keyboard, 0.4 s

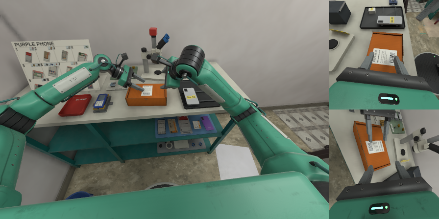R -4 292 455, -39 68 62, 9 -65 76, 66. L -125 365 515, 76 63 12, 2 16 -99, 60. Base. Camera 471, 0 74 67, 100 0 0

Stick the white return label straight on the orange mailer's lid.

R> d4 r8 s8 z4 L> a55 r49 s7
